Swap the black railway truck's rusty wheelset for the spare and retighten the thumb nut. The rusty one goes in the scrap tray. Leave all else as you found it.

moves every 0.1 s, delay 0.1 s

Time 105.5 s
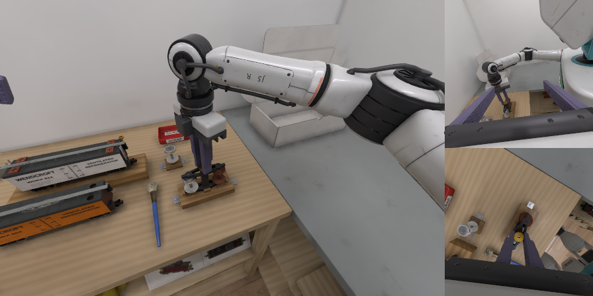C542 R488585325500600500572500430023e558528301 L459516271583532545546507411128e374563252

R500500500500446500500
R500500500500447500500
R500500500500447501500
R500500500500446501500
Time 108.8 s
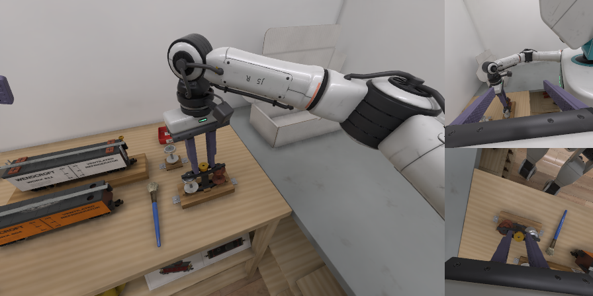C542 R488585325500600500408500460035e558531302 L459516271583532545546507411128e374563252

R500500500500553500500
R500500500500554500500
R500500500500554500500
R500500500500553500500
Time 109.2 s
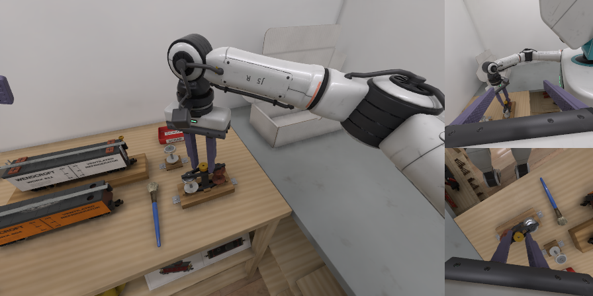C542 R488585325500600500408500539035e558530302 L459516271583532545546507411128e374563252

R500500500500553500500
R500500500500554500500e501504500
R500499501500554500500
R500500500500553500500
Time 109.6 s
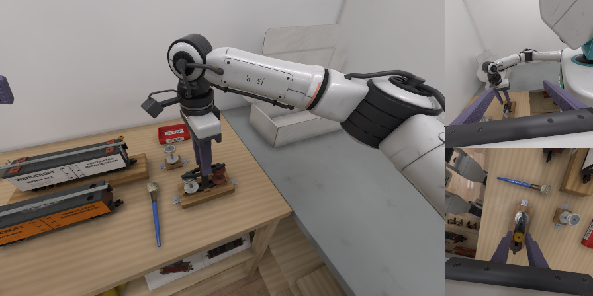C542 R488585325500600500466500594035e558530302 L459516271583532545546507411128e374563252

R500500500500553500500
R500500500500554500500
R500500500500554500500
R500500500500553500500
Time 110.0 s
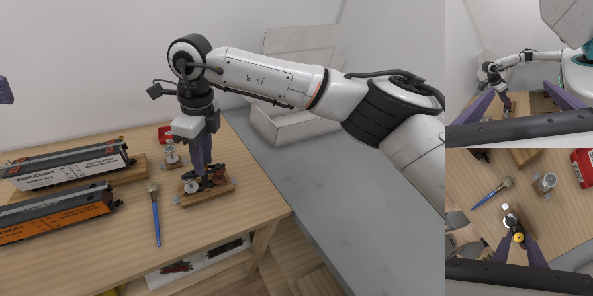C542 R488585325500600500546500589035e558530302 L459516271583532545546507411128e374563252

R500500500500553500500
R500500500500554500500
R500500500500554500500
R500500500500554500500
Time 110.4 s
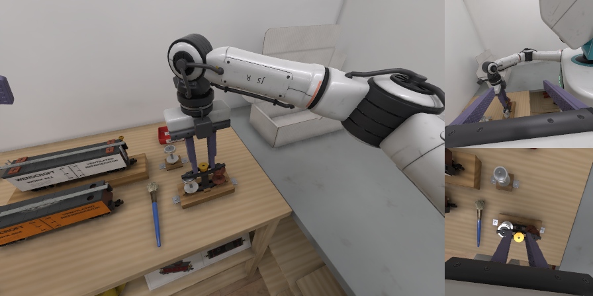C542 R488585325500600500596500527035e558530302 L459516271583532545546507411128e374563252

R500500500500553500500
R500500500500553500500
R500500500500554500500
R500500500499554500500
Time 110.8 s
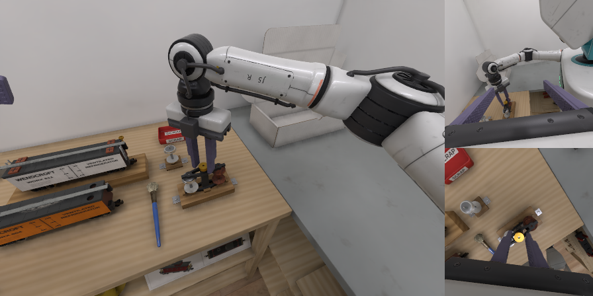C542 R488585325500600500586500448035e558529301 L459516271583532545546507411128e374563252

R500500500499553500500
R500500500500553499500
R500500500500550499465
R500500500500530500500
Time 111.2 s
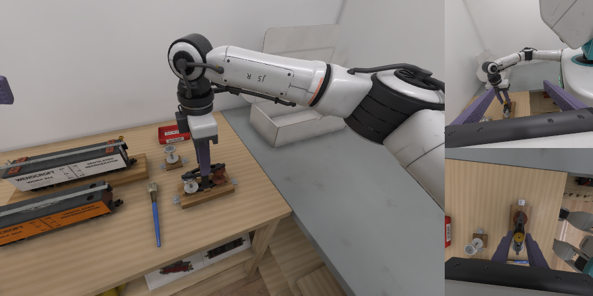C542 R488585325500600500521500402035e558528301 L459516271583532545546507411128e374563252

R500500500500505500500
R500500500500477500500
R500500500500456500500
R500500500500448500500
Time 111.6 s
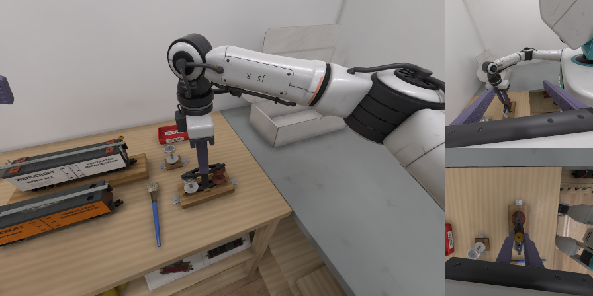C542 R488585325500600500529500404023e558528301 L459516271583532545546507411128e374563252

R500500500500447500500
R500500500500447500500
R500500500500446500500
R500500500500446500500
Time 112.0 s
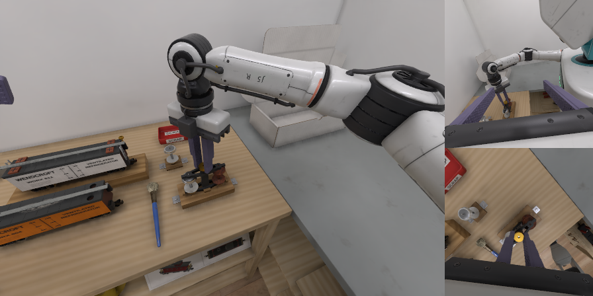C542 R488585325500600500589500455023e558529301 L459516271583532545546507411128e374563252

R500500500500447500500
R500500500500447500500
R500500500500446500500
R500500500500446500500
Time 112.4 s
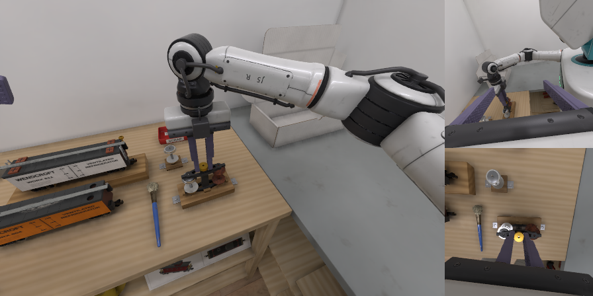C542 R488585325500600500594500535023e558529302 L459516271583532545546507411128e374563252

R500500500500447501500
R500500500500447501500
R500500500500446500500
R500500500500446500500
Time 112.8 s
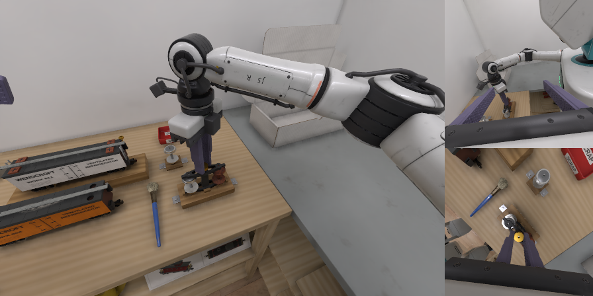C542 R488585325500600500539500592023e558530302 L459516271583532545546507411128e374563252

R500500500500447500500
R500500500500447500500
R500500500500446500500
R500500500500446500500
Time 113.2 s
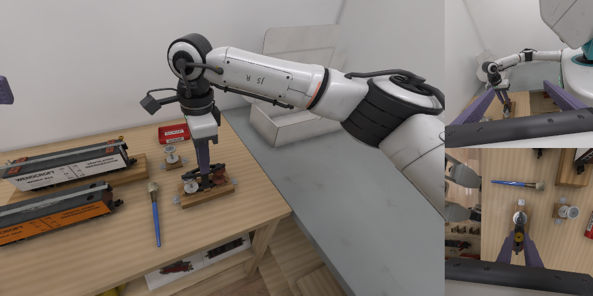C542 R488585325500600500459500591023e558530302 L459516271583532545546507411128e374563252

R500500500500447501500
R500500500500447501500
R500500500500446500500
R500500500500446500500
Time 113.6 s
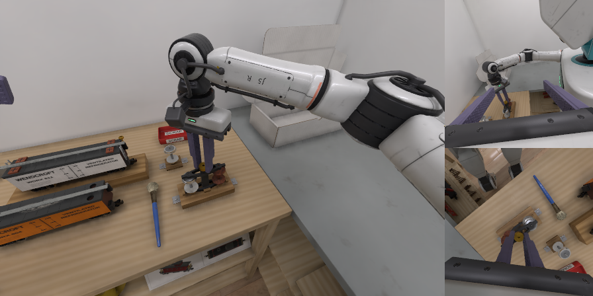C542 R488585325500600500405500532023e558530302 L459516271583532545546507411128e374563252

R500500500500447500500
R500500500500447500500
R500500500500446500500
R500500500500446500500
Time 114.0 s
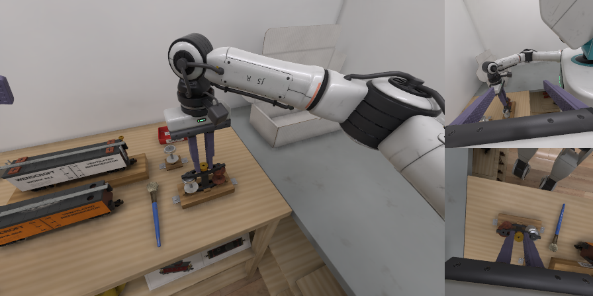C542 R488585325500600500412500453023e558531302 L459516271583532545546507411128e374563252

R500500500500451500500
R500498500500470500500
R500497500501489500500
R500496500
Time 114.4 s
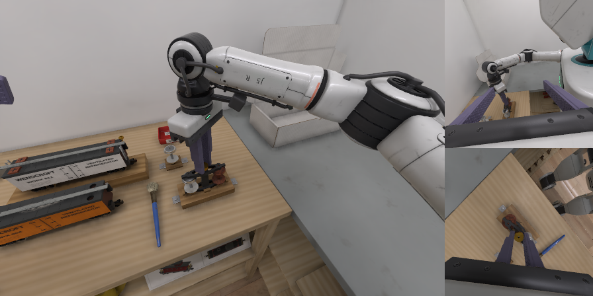C542 R488585325500600500452500412023e558531302 L459516271583532545546507411128e374563252

R500497501
R500498500
hold
hold
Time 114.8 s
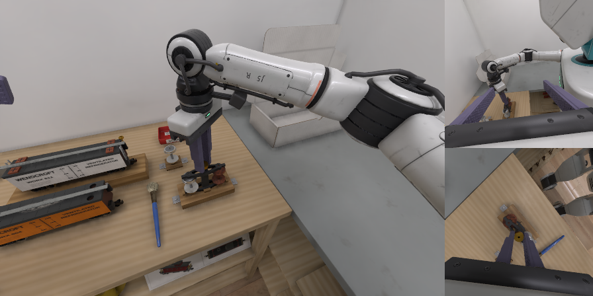C542 R488584325500600500452500412023e558530302 L459516271583532545546507411128e374563252

hold
R500497501499503500500
R501495502499506500500
R505493506500509500500
R510493513501513500500
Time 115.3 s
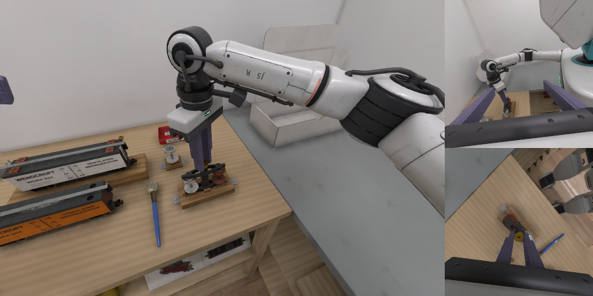C542 R488583325500600499449499414023e557529302 L459516271583532545546507411128e374563252

R516495522500515500500
R521498529500515500500
R523500532500515500500
R523501532501515500500
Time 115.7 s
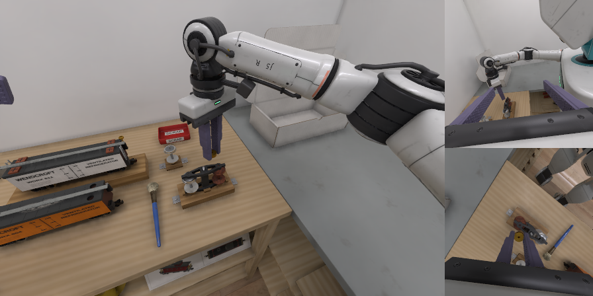C542 R494580334500600499431500427023e560528301 L459516271583532545546507411128e374563252

R521505530501515500500
R519510526501516500500
R516517521500516500500
R513522517500516499500
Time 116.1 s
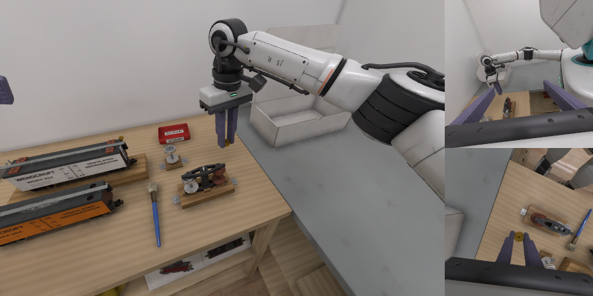C542 R504583347500600500416500446023e562529301 L459516271583532545546507411128e374563252

R510524515501516499500
R509525513501517500500
R508527510500517500500
R506529508500516500500
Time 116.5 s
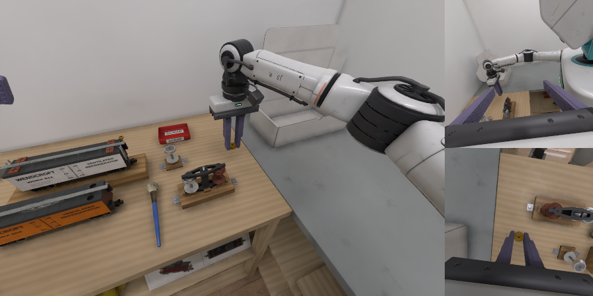C542 R509593354500600500405500469023e562534302 L459516271583532545546507411128e374563252

R502529505501515500500
R501527501500514500500
R501522500500510500500
R500516500500506500500
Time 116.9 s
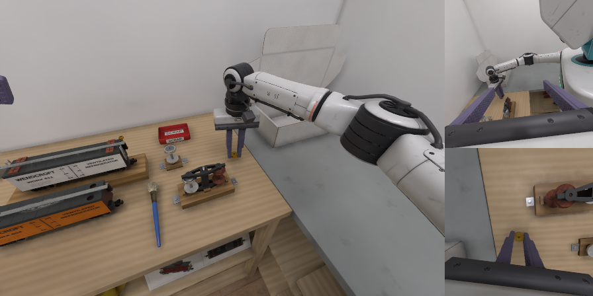C542 R511606356500600500400500492023e562540302 L459516271583532545546507411128e374563252

R499509499500503500500
R499504500
hold
hold
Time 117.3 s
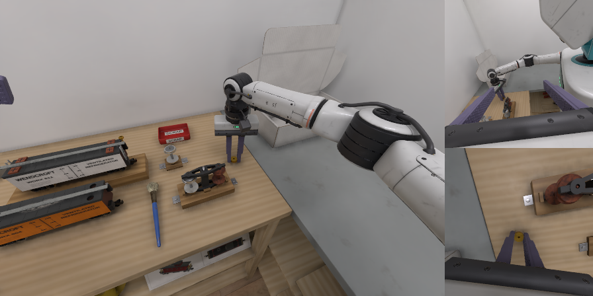C542 R511610356500600500400500498023e562542302 L459516271583532545546507411128e374563252

hold
R500500500
hold
hold
hold
R500500500500500500521
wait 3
